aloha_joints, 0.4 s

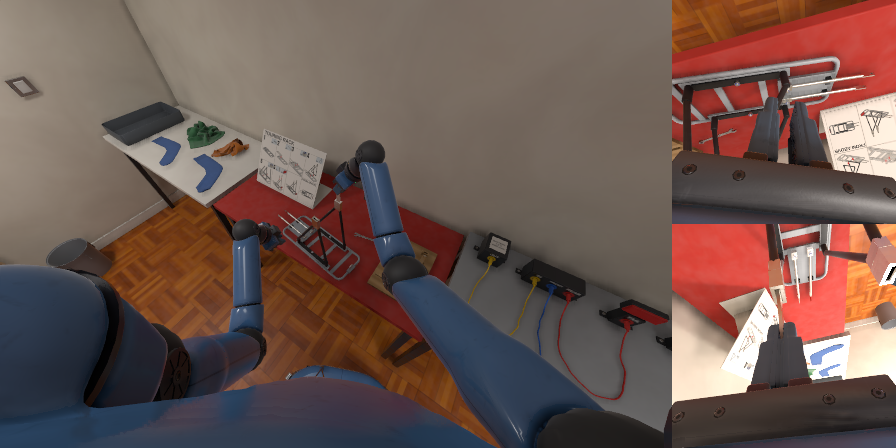R joints -22 47 72 17 -94 -30, 684 102 357, 28 42 -86, -84 55 0, 3. L joints 19 8 100 17 -83 -65, 566 317 162, 48 -14 -86, 67 69 26, 15. Torso joints 741. Base. Camera 105 13 901, 61 10 -78, 17 -99 0
[0.337, 0.140, 1.748, 0.300, -1.452, -1.138, 0.16, -0.391, 0.825, 1.261, 0.289, -1.634, -0.516, 0.03, 0.741, 0.000, 0.000, 0.000]

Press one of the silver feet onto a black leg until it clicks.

[0.337, 0.141, 1.748, 0.299, -1.452, -1.137, 0.16, -0.390, 0.807, 1.241, 0.288, -1.604, -0.526, 0.00, 0.741, 0.000, 0.000, 0.000]
